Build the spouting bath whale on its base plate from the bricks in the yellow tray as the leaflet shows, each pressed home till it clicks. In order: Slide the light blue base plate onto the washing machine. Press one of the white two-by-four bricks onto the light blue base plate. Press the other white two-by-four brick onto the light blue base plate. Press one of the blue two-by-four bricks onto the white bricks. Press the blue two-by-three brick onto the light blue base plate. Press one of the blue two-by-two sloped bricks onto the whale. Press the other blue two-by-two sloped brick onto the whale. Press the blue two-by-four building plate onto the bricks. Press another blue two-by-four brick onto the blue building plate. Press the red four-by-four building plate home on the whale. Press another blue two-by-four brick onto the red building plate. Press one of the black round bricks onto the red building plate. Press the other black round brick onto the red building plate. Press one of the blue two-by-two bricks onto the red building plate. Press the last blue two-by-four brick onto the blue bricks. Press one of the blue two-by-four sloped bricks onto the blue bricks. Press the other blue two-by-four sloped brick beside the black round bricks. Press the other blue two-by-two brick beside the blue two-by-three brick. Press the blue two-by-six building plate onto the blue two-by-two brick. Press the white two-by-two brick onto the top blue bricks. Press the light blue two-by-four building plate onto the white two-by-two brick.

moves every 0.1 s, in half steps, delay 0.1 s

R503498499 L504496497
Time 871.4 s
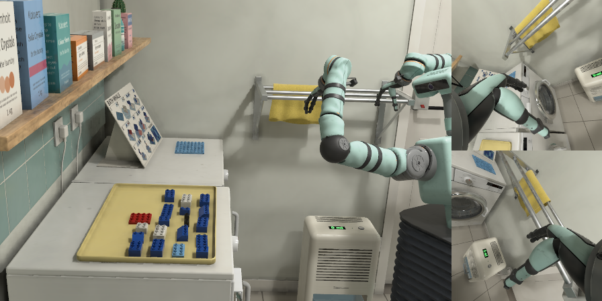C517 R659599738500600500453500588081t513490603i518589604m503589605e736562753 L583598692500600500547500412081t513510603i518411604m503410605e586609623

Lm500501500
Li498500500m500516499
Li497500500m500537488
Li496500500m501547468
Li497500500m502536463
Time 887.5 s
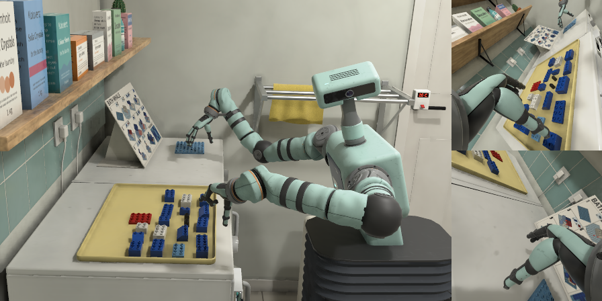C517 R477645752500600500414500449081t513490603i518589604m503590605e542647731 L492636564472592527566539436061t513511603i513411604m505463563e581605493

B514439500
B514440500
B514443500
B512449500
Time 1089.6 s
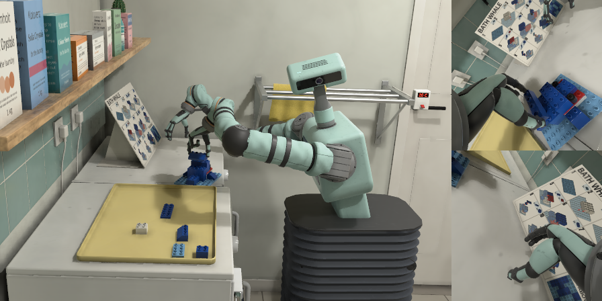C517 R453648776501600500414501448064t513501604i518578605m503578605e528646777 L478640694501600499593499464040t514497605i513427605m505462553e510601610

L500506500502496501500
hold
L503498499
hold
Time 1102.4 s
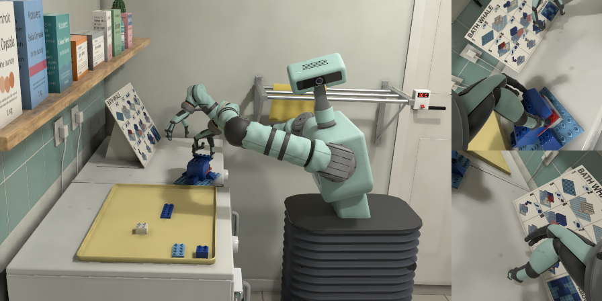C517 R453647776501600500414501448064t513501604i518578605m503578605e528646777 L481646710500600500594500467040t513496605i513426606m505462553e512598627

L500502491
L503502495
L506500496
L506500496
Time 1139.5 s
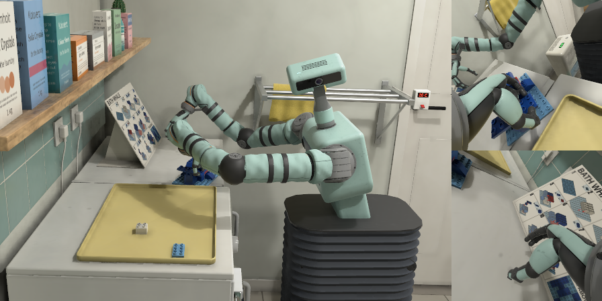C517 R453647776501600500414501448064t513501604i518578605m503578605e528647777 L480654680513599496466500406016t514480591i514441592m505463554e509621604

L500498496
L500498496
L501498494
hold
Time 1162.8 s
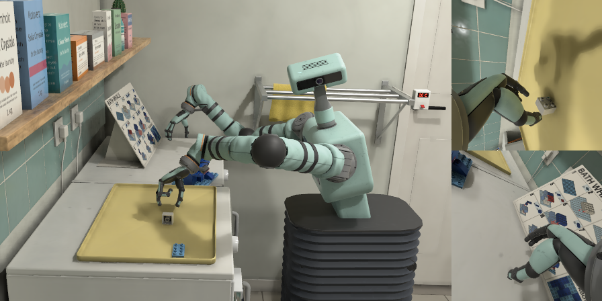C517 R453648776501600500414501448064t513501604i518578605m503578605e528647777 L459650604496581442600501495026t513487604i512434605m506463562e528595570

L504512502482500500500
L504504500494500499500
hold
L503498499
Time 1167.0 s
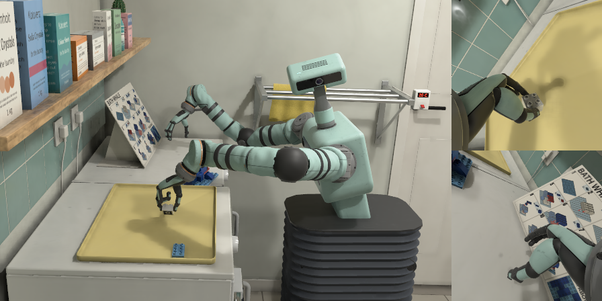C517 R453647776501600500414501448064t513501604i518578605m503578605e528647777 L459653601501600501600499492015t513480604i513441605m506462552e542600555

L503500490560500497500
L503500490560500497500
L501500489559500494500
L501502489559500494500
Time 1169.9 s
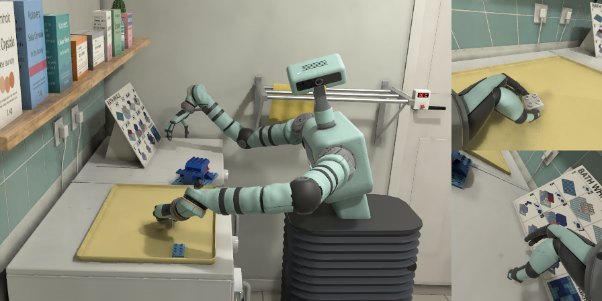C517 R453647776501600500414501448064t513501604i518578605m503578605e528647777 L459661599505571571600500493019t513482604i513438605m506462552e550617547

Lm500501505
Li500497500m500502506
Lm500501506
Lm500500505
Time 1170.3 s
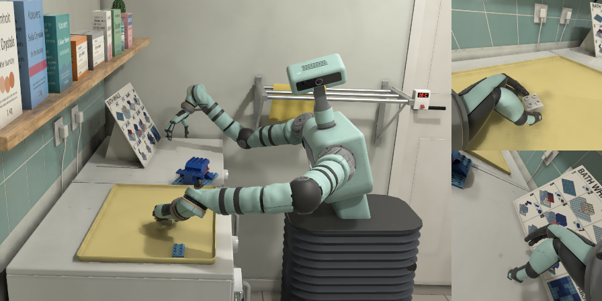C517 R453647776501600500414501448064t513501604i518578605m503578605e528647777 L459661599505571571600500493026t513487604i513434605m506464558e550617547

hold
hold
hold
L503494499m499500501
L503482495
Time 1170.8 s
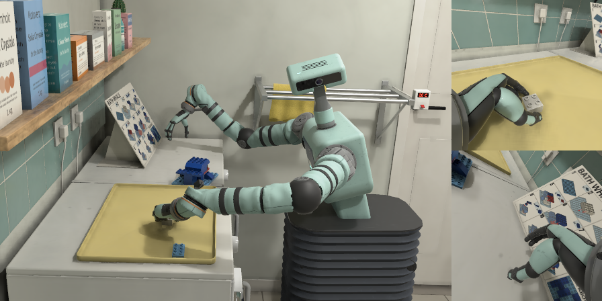C517 R453647776501600500414501448064t513501604i518578605m503578605e528647777 L459661599505571571600500493026t513488604i513434605m506464562e550617547

L502470492m500500501
L503460495
L504458497
L503472499
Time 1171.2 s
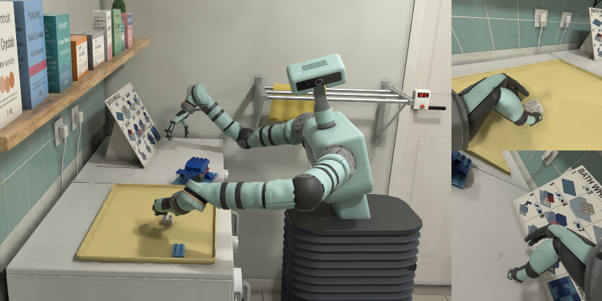C517 R453647776501600500414501448064t513501604i518578605m503578605e528647777 L459654598505571571600500493026t513488604i513434605m505464563e551615547

L502488501
hold
hold
L504494506475500501500t500498500i500502500
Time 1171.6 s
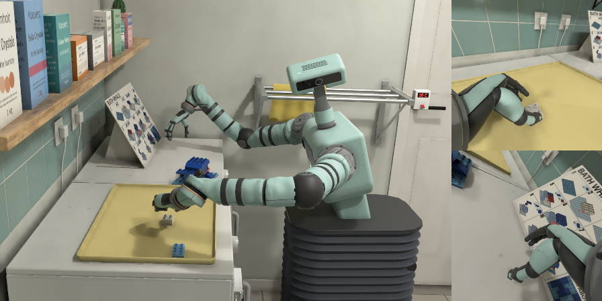C517 R453647776501600500414501448064t513501604i518578605m503578605e528647777 L459652598505571571600500493026t513488604i513434605m505464563e551614547

L503490513451502504500t500494500i500506500m500500499
L503486515444500505500t500498500i500502500m499500500
L504490513442500504500t501493499i501507499m500500499
L502494510442500504500t500501500i500498500m500500501
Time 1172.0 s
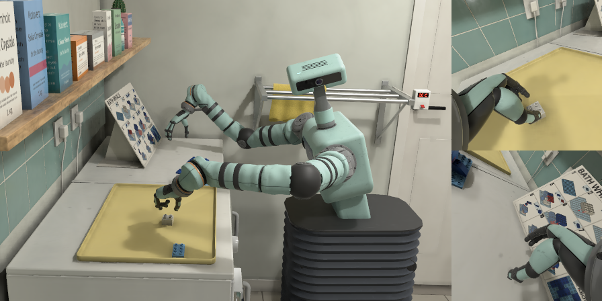C517 R453647776501600500414501448064t513501604i518578605m503578605e528647777 L459652599504590543600500493021t513484604i513438605m505464562e550608548

L502496510444500505500
L502504510453500505500
L501510507464500504500
L503508504481500502500m500500499
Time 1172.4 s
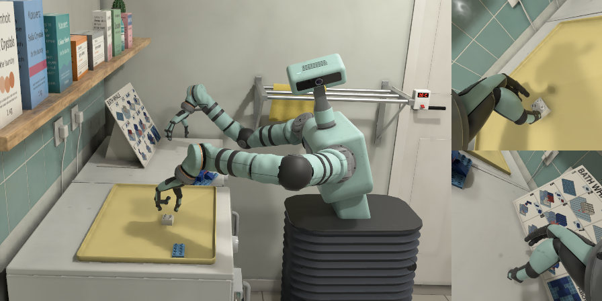C517 R453647776501600500414501448064t513501604i518578605m503578605e528647777 L459653600500600506600500493022t513485604i513436605m505464563e544604552

L504500502494500499500
hold
hold
L502510501
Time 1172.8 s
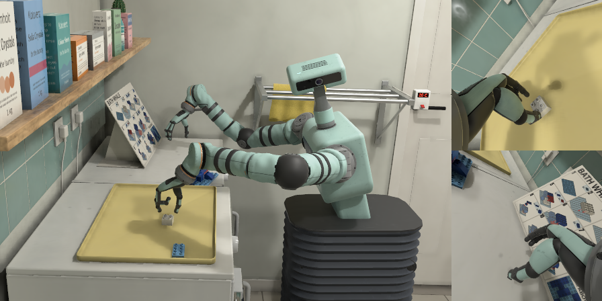C517 R453647776501600500414501448064t513501604i518578605m503578605e528647777 L459654600500600500600500493023t513485604i513436605m505464562e542604554

L502522501501498503500
L503526499
L503522499500500500500
L503514499
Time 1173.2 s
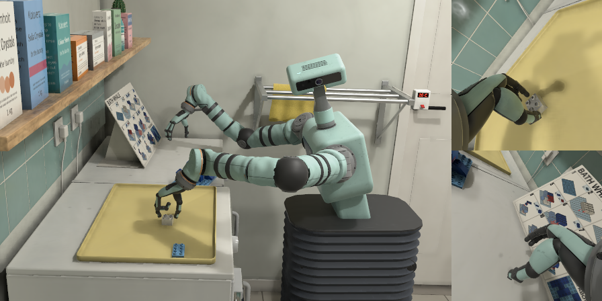C517 R453647776501600500414501448064t513501604i518578605m503578605e528647777 L459659600499600500600501494023t513485604i513436605m505464562e542606553

Lt500497500i500502500
Lt500495500i500508500
L502498501i500510500
Lt500496500i500504500
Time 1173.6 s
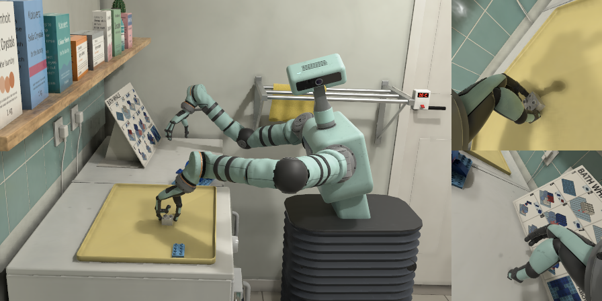C517 R453647776501600500414501448064t513501604i518578605m503578605e528647777 L459660600500600500600500493018t513482604i513440605m505464562e542606553

hold
Lt500491498i501506498m500500498
Lt501485497i502512497m500500497
Lt501485496i502513496
Lt501485496i502515496m500500497
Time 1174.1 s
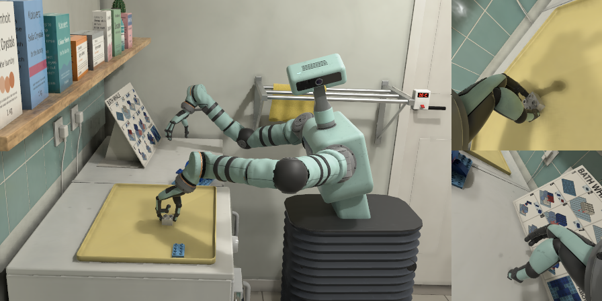C517 R453647776501600500414501448064t513501604i518578605m503578605e528647777 L459660600500600500600500493016t513480604i513441605m505464560e542607553

Lm500500497
hold
Lm500500497
L502492501
L502472501
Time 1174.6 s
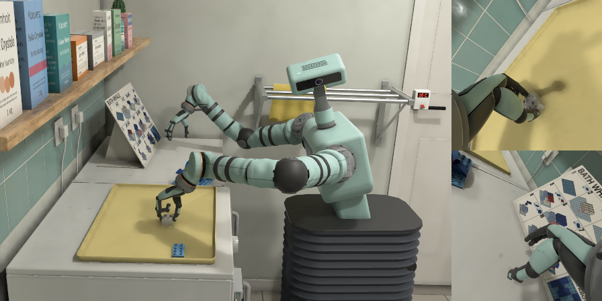C517 R453647776501600500414501448064t513501604i518578605m503578605e528647777 L459660600500600500600500493015t513480604i513441605m505464556e542607553

L504448505m500499498e500480504
L509426527500504500500e492470512
L512416556500506500500
L517430585500506500500
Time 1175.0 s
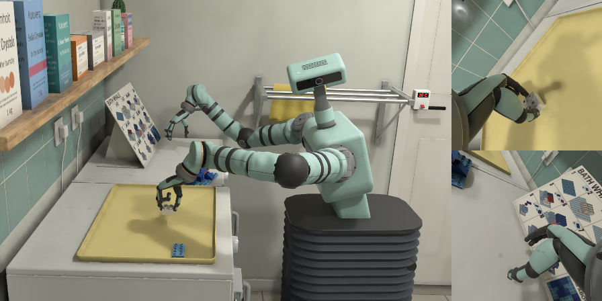C517 R453647776501600500414501448064t513501604i518578605m503578605e528646777 L460650603499600500600501492016t513480604i513441605m505463554e542602554

L520448607500508500500
L522462615500508500500
L523472617500508500500
L525478618500508500500
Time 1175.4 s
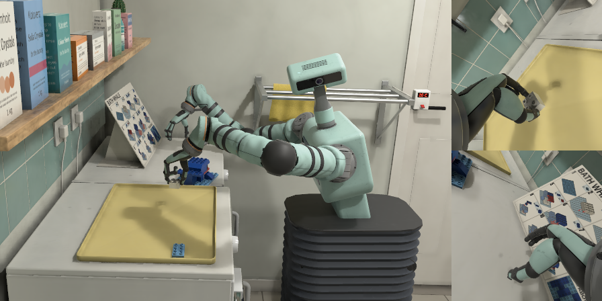C517 R453647776501600500414501448064t513501604i518578605m503578605e528646777 L463638625500600500599500487016t513480604i513441605m505463553e534597563

L525482618500506500500e448478575
L524486620502506501500e452478581
L524490620502508501500e455484585
L523494617500508500500e460490592
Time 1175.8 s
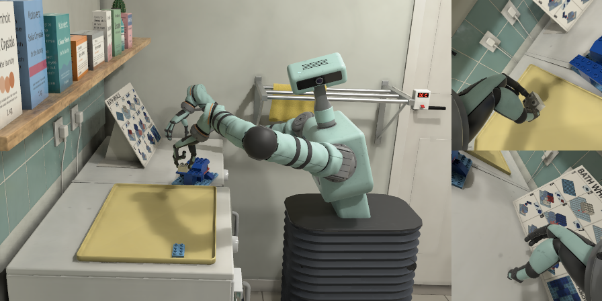C517 R453647776501600500414501448064t513501604i518578605m503578605e528646777 L468635651500600500598500482016t513480604i513441605m505463553e523592579

L523496617500508500500e464492596
L523500617502508501500e472496598
L524506616502508501500
L524510611502508501500
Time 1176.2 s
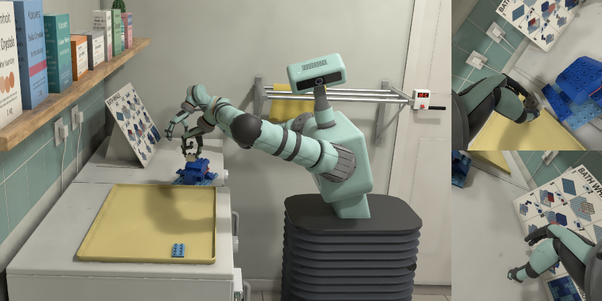C517 R453648776501600500414501448064t513501604i518578605m503578605e528647777 L473635678500600499597500476016t513480604i513441605m505463553e516589600

L521516600502508501500
L515524568504506502500
L508530533504504502500
L503520511t502485496m500500499
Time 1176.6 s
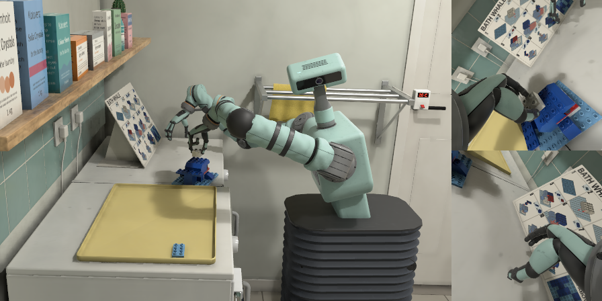C517 R453647776501600500414501448064t513501604i518578605m503578605e528646777 L477639700500600499596500471016t513480604i513441605m505463553e513591619

hold
hold
hold
hold
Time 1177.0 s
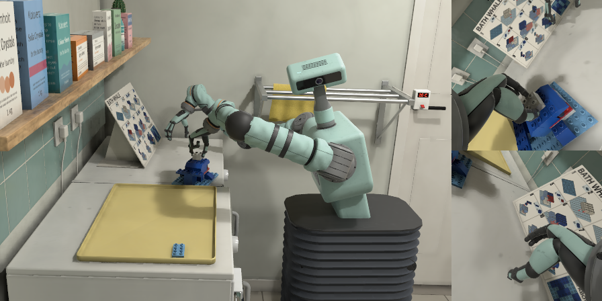C517 R453647776501600500414501448064t513501604i518578605m503578605e528646777 L477642702500600500595500470016t513480604i513441605m505463553e513593620

hold
L501498494
hold
hold
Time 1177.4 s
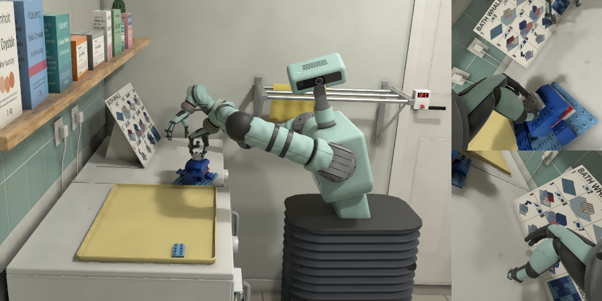C517 R453647776501600500414501448064t513501604i518578605m503578605e528646777 L477642701500600500595500470016t513480604i513441605m505463552e513593620

hold
L504496497500502500500
L505496496
L505498496
L504502497
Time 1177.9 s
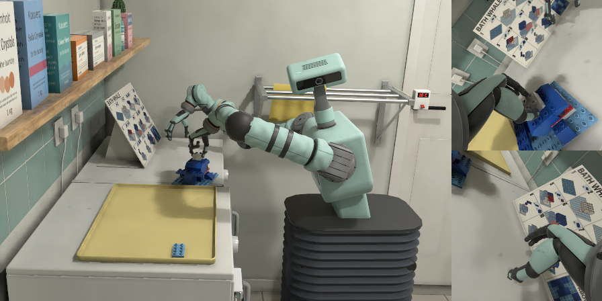C517 R453647776501600500414501448064t513501604i518578605m503578605e528646777 L477642701500600500595500469016t513480604i513441605m505463552e513593619

L505502498
L506500501
L502498501
L497498501
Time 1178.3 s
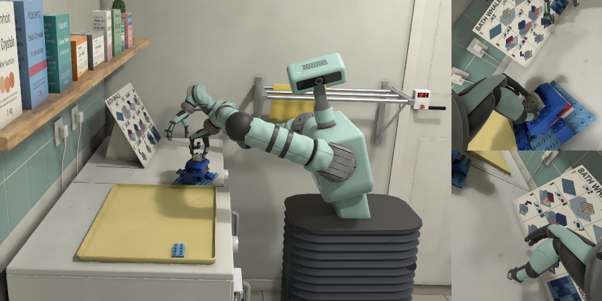C517 R453647776501600500414501448064t513501604i518578605m503578605e528646777 L478643701500600500595500469016t513480604i513441605m505463552e513593620

L495498497
L497498492
L503498490
L509498491
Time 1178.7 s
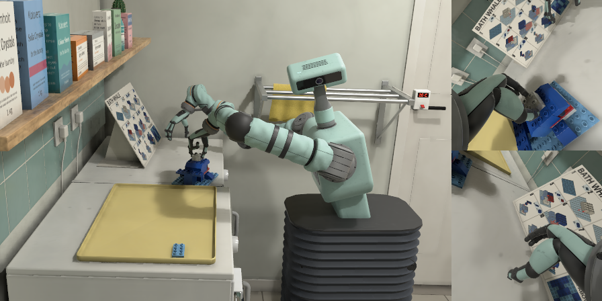C517 R453647776501600500414501448064t513501604i518578605m503578605e528646777 L477643701500600500595500469016t513480604i513441605m505463552e512593619

L508498493
L505498496
hold
hold
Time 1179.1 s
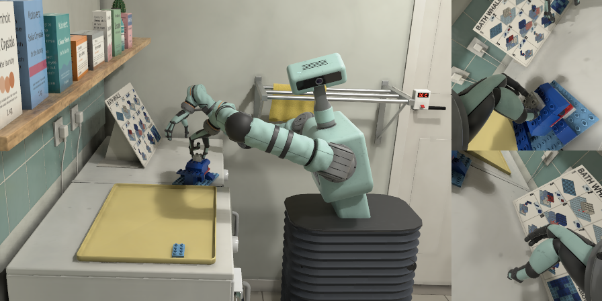C517 R453647776501600500414501448064t513501604i518578605m503578605e528646777 L477643700500600500595500469015t514480604i513441605m505463552e513593618

L501502498t502476493i503524492m500500501
L501506498t504465485i506534484
L502510496t504464484i506535483
L502512496t504463483i507535483
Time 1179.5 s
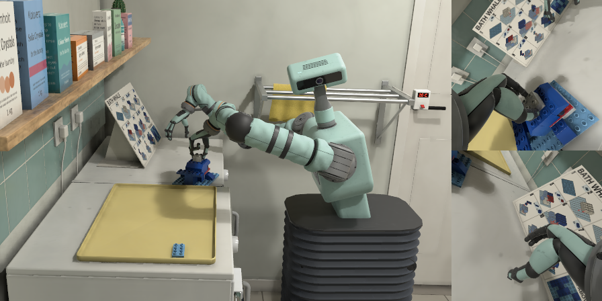C517 R453647776501600500414500448064t513501604i518578605m503578605e528646777 L478644700500600500595501469015t513479604i512442605m505463553e512593618

Lm500500499
L501506498498500499500t504464483
hold
L502506496
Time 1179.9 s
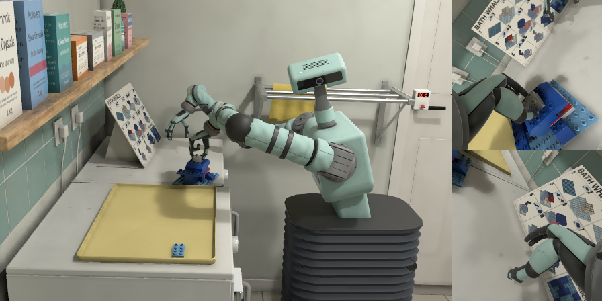C517 R453647776501600500414501448064t513501604i518578605m503578605e528646777 L478644700500600500595500469014t513479604i512442605m505463553e512594619

hold
L502500496
L502496496t503472489i505528489
Lt501490498i502510498
L502496496t500501500i500499500
Lt500501500i500499500
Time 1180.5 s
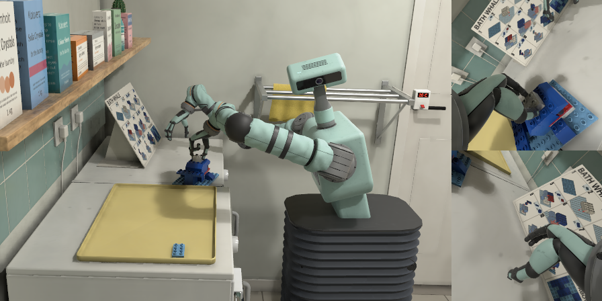C517 R453648776501600500414501448064t513501604i518578605m503578605e528646777 L478644700500600500595500469015t513479604i512441605m505463552e512594619

Lt500501500i500499500
Lt500502500i500498500
Lt500503500i500497500
Li500497500
Lt500503500i500499500m500501502
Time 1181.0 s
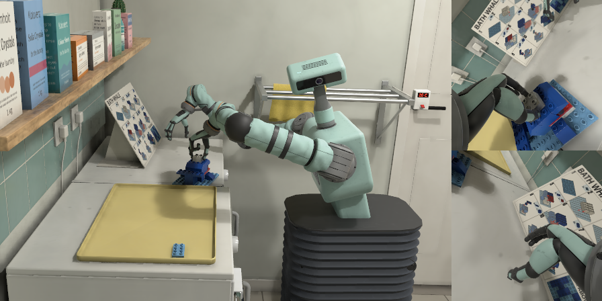C517 R453647776501600500414501448064t513501604i518578605m503578605e528646777 L478644700500600500595500469019t513482604i512438605m505463552e512593619

Lm500500505
L501496498i500501500m500500506
L501484498t499500500m500500506
L503472499m500500505
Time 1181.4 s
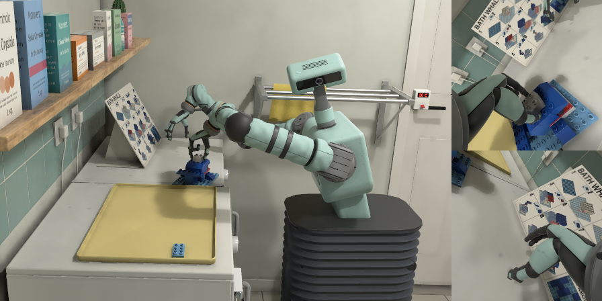C517 R453647776501600500414501448064t513501604i518578605m503578605e528646777 L477644700500600500595500469023t513485604i512437605m505463557e512593619

L504466497
L504466497m500500502
L503476499
Lm500500501
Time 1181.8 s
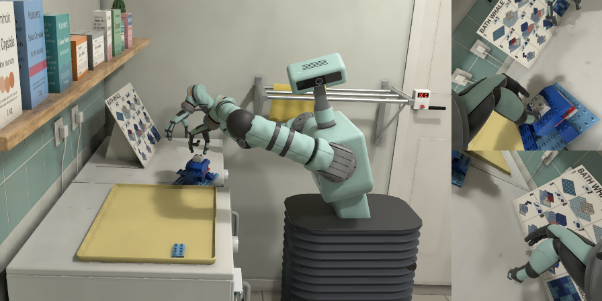C517 R453647776501600500414501448064t513501604i518578605m503578605e528646777 L477638700500600500595500469022t512485604i512437605m505463561e514590619

hold
hold
Li500499500
Lt500506501i500492501
Lt500515501i500483501
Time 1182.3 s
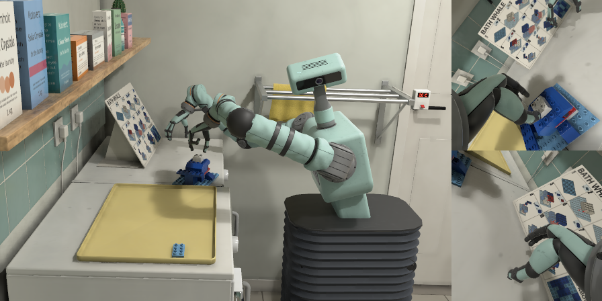C517 R453647776501600500414501448064t513501604i518578605m503578605e528646777 L478637700500600500595500469023t512485604i512436605m505463562e514590619

Lt500522499i500479499
Lt501520498i501482498
hold
hold
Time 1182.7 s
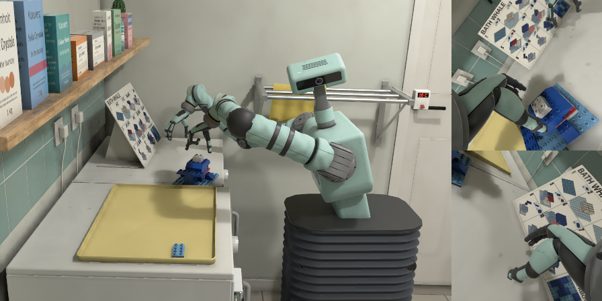C517 R453647776501600500414501448064t513501604i518578605m503578605e528646777 L478637700500600500595500469056t513507604i513413605m505463562e514590619

hold
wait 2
L501484476500498500500t500495501i500506501
L499474448500494500500t500491500i500511495
L499474414500492500500t500489495i500512491
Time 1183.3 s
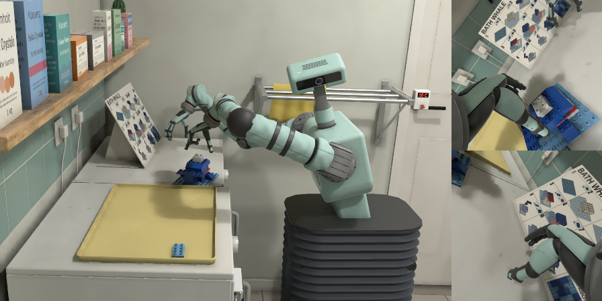C517 R453648776501600500414501448064t513501604i518578605m503578605e528646777 L477636698500600500595500470058t513509604i513414605m505463562e514589617

L497480386500492500500t500487488i500508488
L497484373500492500500t500488487i500508489
L496490372500492500500t500492491i500503494
L496492372499492497500i500504497
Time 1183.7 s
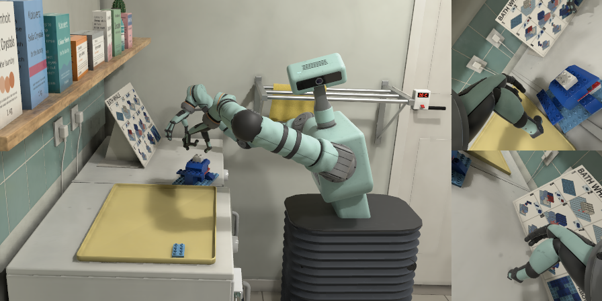C517 R453647776501600500414501448064t513501604i518578605m503578605e528646777 L476632676499600500597501476034t513493595i513429595m505463562e518587596

L496494372499492497500t499501500i499499500
L496496372498492499500t500493498i501507498m500500499
L496500370498492499500t500498499i500501499m499500500
L496502370498492499500i500501500
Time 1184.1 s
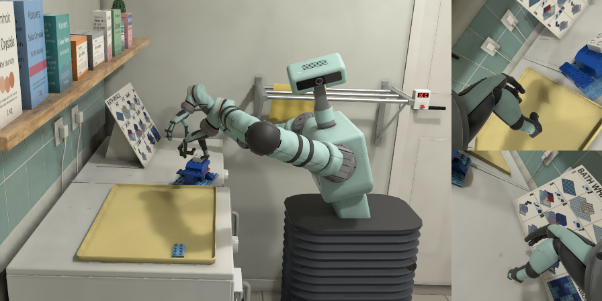C517 R453647776501600500414501448064t513501604i518578605m503578605e528646777 L475631648499600501598501481029t513489591i513433592m505463562e528589574

L496504370498492499500m500500501
L496506372498492499500
L495508374498492499500
L496510375500492500500
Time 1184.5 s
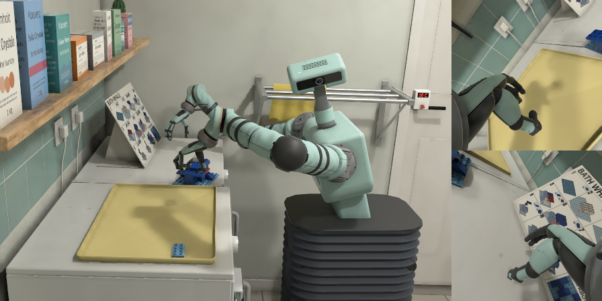C517 R453647776501600500414501448064t513501604i518578605m503578605e528646777 L474633619500600500599500487026t513487590i513434592m505463563e543594556

L496512375500492500500
L495516374498492499500
L496520377498492499500
L497526377500492500500
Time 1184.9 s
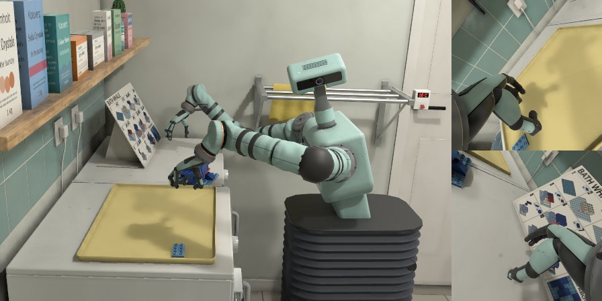C517 R453647776501600500414501448064t513501604i518578605m503578605e528646777 L473636591500600500600500493027t513488590i513434592m505463563e558597547

L496532379499492502500
L496546388497492501500
L497558404498492499500
L500560439500494500500
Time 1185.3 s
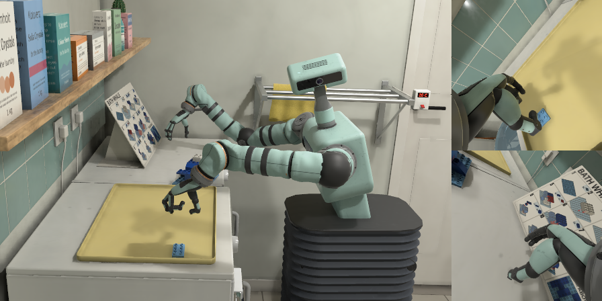C517 R453647776501600500414501448064t513501604i518578605m503578605e528646777 L471644565500600500600500498027t513488590i513434592m505463563e566599544

L500552473499496502500
L502530492
hold
hold
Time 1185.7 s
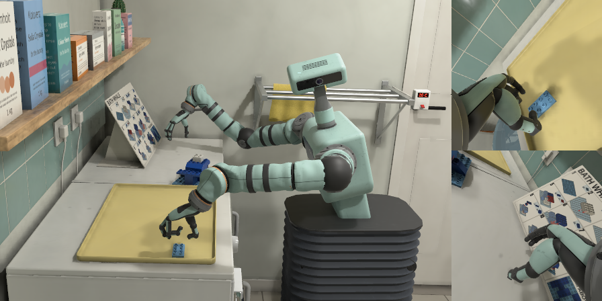C517 R453647776501600500414501448064t513501604i518578605m503578605e528646777 L471656556500600500600500502027t513488590i513434592m505463563e567601544

hold
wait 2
L503496504
L502496505
hold
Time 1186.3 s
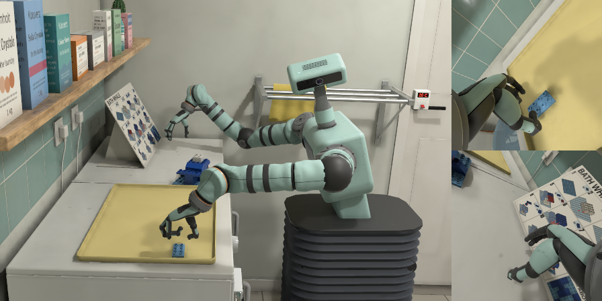C517 R453647776501600500414501448064t513501604i518578605m503578605e528646777 L471656556500600500600500502027t513488590i513434592m505463563e567601544

hold
hold
L501516503500498500500
L501534503
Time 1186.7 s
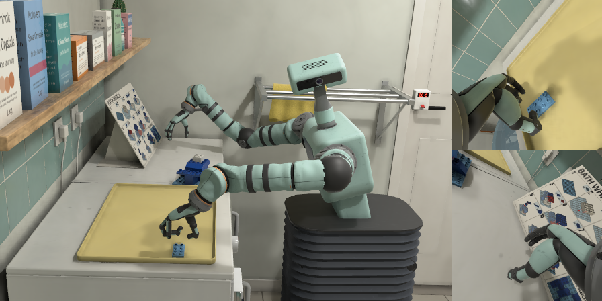C517 R453647776501600500414501448064t513501604i518578605m503578605e528646777 L471656556500600500600500502027t513488590i513434592m505463563e567601544

L502538501e485504503
L502532501
L502520501
L504512500t500498500i500503500
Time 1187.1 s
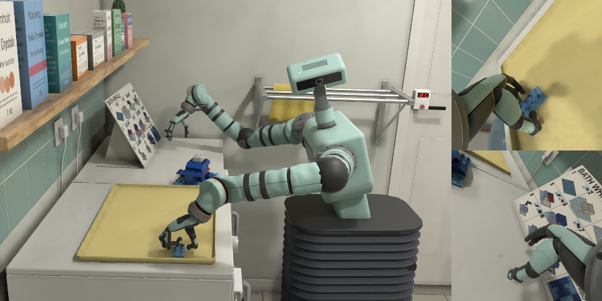C517 R453647776501600500414501448064t513501604i518578605m503578605e528647777 L471664557500600500600500503027t513488590i513434592m505463563e565602544

L502504501t501493500i501508500
L502500501t501489500i501512500
Lt501490500i501505500
Lt500496500i500501500
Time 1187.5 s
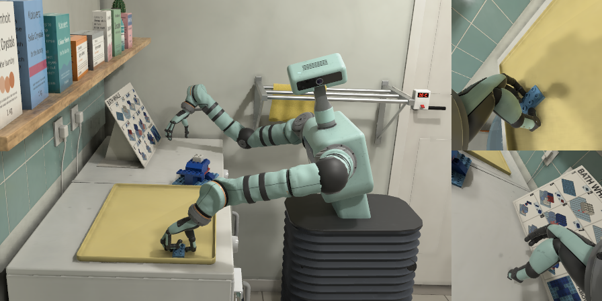C517 R453647776501600500414501448064t513501604i518578605m503578605e528646777 L471666557500600500600500503017t514481591i514441592m505463563e565602544

Lt499503499i500502499m500500499
Lt500501499i501506498m500500497
Lt500498498i501508497
Lt501495499i501506498m500500497
